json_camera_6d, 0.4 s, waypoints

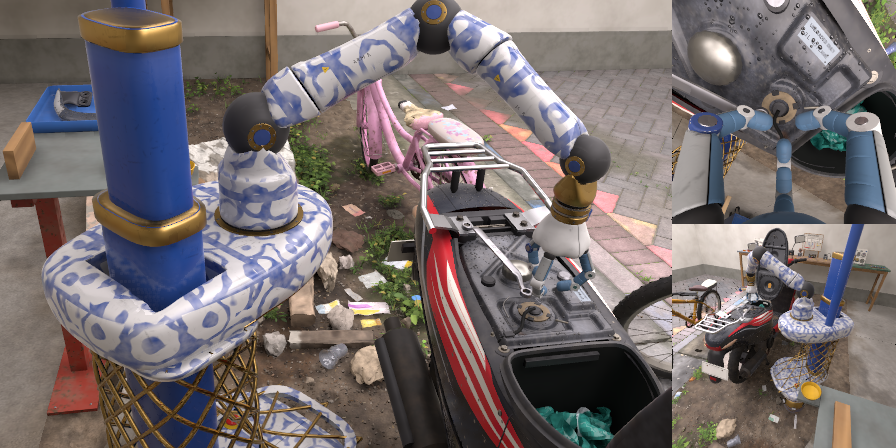R 367 111 1160, -6 84 54, 35 53 -77, 29, tips 0 -23 132, 20 11 132, -20 11 133. Base. Camera 705, 3 -87 -49
{"arm": {"position": [0.367, 0.111, 1.160], "rotation": [0.934, -0.142, 0.327, 0.351, 0.528, -0.773], "gripper": 0.029, "thumb": [0.000, -0.023, 0.132], "index": [0.020, 0.011, 0.132], "middle": [-0.020, 0.011, 0.133]}, "base": [0.000, 0.000, 0.000]}

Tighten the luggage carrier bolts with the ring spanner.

{"arm": {"position": [0.311, 0.020, 1.261], "rotation": [0.950, -0.119, 0.290, 0.291, 0.680, -0.673], "gripper": 0.030, "thumb": [0.000, -0.023, 0.132], "index": [0.020, 0.011, 0.132], "middle": [-0.020, 0.012, 0.133]}, "base": [0.000, 0.000, 0.000]}
